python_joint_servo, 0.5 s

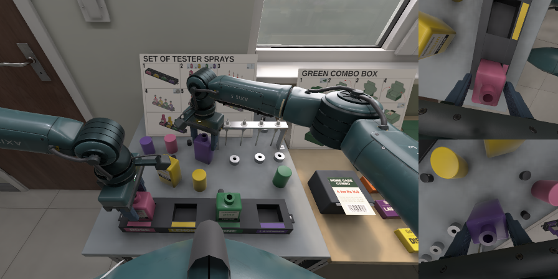R joints 82 4 -90 63 -97 87 -93, 528 15 78, -1 -1 -100, 47 88 -1, 58. L joints 106 48 -120 133 -95 70 -8, 320 173 87, 1 0 -100, -100 1 -1, 59. Torso joints 373. Base. Head 0 45. Camera 111 0 504, 71 0 -70, 0 -100 0
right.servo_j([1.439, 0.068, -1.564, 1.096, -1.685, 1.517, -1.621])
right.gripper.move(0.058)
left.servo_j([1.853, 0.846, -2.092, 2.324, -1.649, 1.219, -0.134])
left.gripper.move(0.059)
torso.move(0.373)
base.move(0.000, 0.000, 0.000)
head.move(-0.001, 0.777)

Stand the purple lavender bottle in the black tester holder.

right.servo_j([1.472, 0.232, -1.528, 1.397, -1.667, 1.579, -0.998])
right.gripper.move(0.052)
left.servo_j([1.875, 0.856, -2.075, 2.332, -1.619, 1.237, -0.143])
